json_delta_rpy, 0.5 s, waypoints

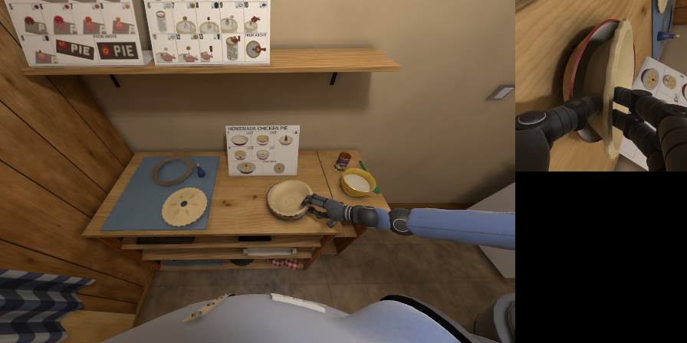R 567 -249 86, 51 65 -56, 34 44 83, 11, tips 0 -14 176, 15 21 178, -15 18 179. Base. Head 0 49. Camera 132 -9 836, 66 0 -75, 0 -100 -1

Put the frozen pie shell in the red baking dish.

{"arm": {"position": {"x": -8.0, "y": -12.0, "z": 0.0}, "rotation": {"roll": 0.1, "pitch": 0.0, "yaw": 0.0}, "grip": 0.22, "thumb": {"thumb_x": 0.0, "thumb_y": -19.8, "thumb_z": -0.7}, "index": {"index_x": 0.0, "index_y": 4.9, "index_z": -0.9}, "middle": {"middle_x": 0.0, "middle_y": 8.0, "middle_z": -0.9}}, "base": {"forward": 0.1, "left": 0.3, "turn_left": 0.0}, "head": {"pan": 0.0, "tilt": -0.1}}
